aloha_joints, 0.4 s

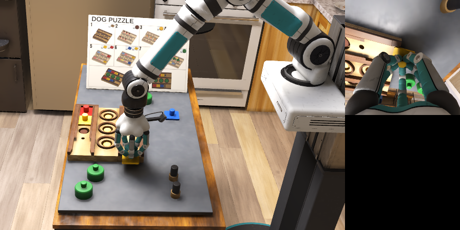R joints -11 49 95 0 36 -41, 614 109 76, 0 0 -100, 62 79 0, 15, tips 0 -15 146, 14 -5 146, 9 12 147, -10 13 147, -15 -5 147. Torso joints 839. Base. Camera 668 1355 1033, -12 -83 -54, -99 8 9
[-0.192, 0.855, 1.655, -0.001, 0.628, -0.712, 0.10, 0.000, -0.015, 0.146, 0.014, -0.005, 0.146, 0.009, 0.012, 0.147, -0.010, 0.013, 0.147, -0.015, -0.005, 0.147, 0.839, 0.000, 0.000, 0.000]

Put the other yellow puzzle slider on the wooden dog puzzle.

[-0.087, 0.845, 1.686, -0.001, 0.607, -0.817, 0.00, 0.000, 0.000, 0.137, -0.006, 0.002, 0.133, -0.006, -0.007, 0.132, 0.004, -0.007, 0.132, 0.007, 0.002, 0.131, 0.839, 0.000, 0.000, 0.000]
